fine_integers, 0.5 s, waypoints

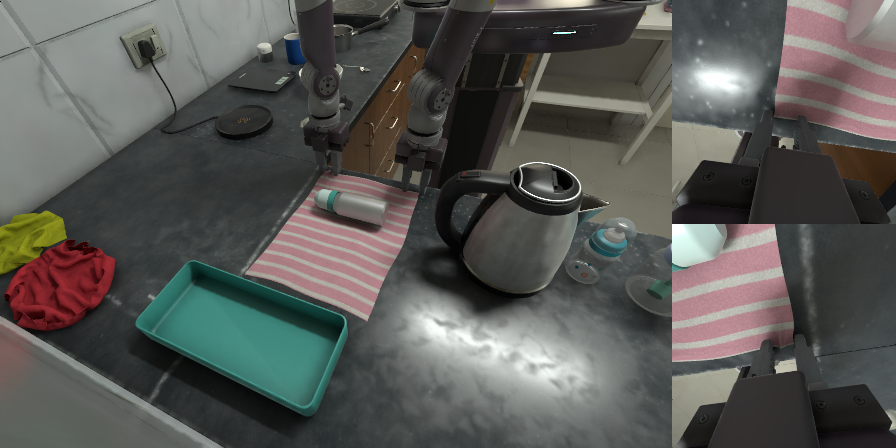R 278 -395 13, 0 0 -100, -23 -97 0, 28. L 329 -184 13, 0 -1 -100, -24 -97 1, 29. Base. Camera 906 -234 508, -66 -17 -74, -17 98 -7
27769,-39453,1321,-31155,3658,-22,2806,32881,-18445,1310,31085,-3767,89,2919,0,0,0

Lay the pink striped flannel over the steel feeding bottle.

28174,-38067,948,-31175,3786,-98,871,32471,-19726,847,31229,-3800,30,738,3,-4,-1
